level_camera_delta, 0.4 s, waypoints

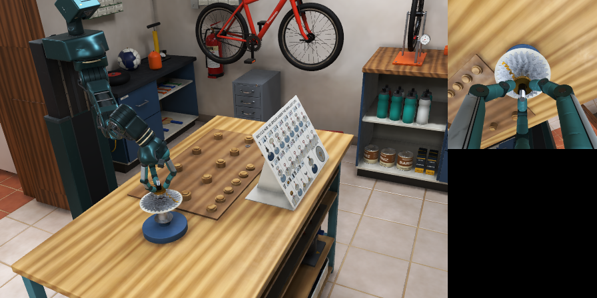R -252 672 1126, 0 100 2, -99 0 10, 29, tips 0 -23 152, 20 11 152, -20 11 152. Base. Camera 849, -3 45 89, 100 7 0

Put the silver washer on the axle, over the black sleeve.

R500448501498500500506t500498500i502501500m498501500
